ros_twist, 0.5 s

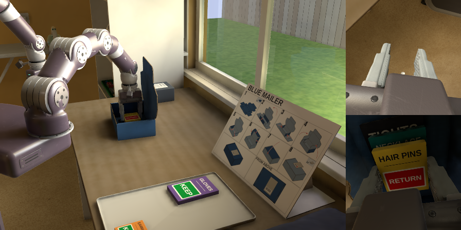R 574 -106 53, -1 0 -100, 72 -70 0, 69. L 355 178 170, 1 0 -100, -100 -4 -1, 39. Base. Camera -579 -963 667, 80 45 -39, 48 -87 -1

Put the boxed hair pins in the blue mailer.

right_twist: {linear: {x: -0.001, y: 0.000, z: -0.021}, angular: {x: 0.00, y: 0.01, z: 0.00}}
right_gripper: {position: 0.080}
left_twist: {linear: {x: 0.000, y: 0.000, z: 0.000}, angular: {x: 0.00, y: 0.00, z: 0.00}}
left_gripper: {position: 0.039}
cmd_vel: {linear: {x: 0.000, y: 0.000}, angular: {z: 0.000}}
